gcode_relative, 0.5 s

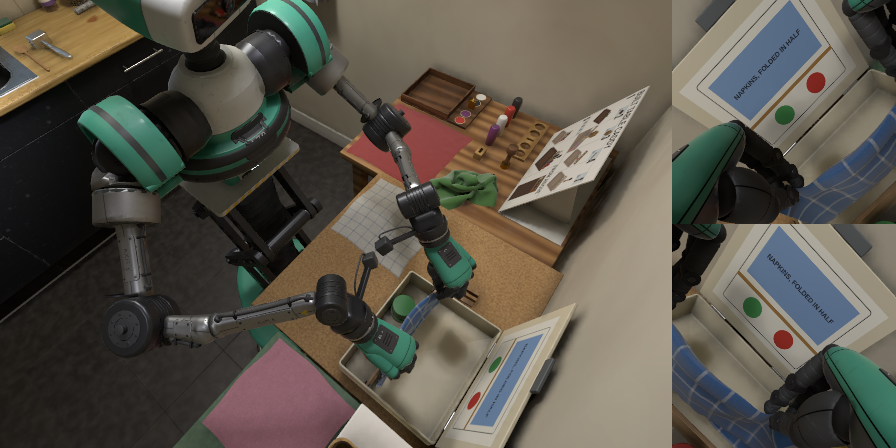R 572 -139 197, 6 0 -100, 98 22 5, 0, tips 14 41 125, 25 48 125, 3 48 125, -10 43 56, -22 42 51. L 572 31 196, 5 0 -100, -98 21 -5, 0, tips 15 -42 125, 26 -50 125, 5 -50 125, -10 -43 56, -22 -42 51. Base. Camera 631 -310 926, -39 38 -84, 77 64 -7

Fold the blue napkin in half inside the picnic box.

T1 G91 G1 X-45.9 Y-0.3 Z-13.5 A0.2 B0.9 C-0.1 S0.0
T2 G91 G1 X-45.6 Y-0.1 Z-13.5 A-0.2 B1.0 C0.1 S0.0
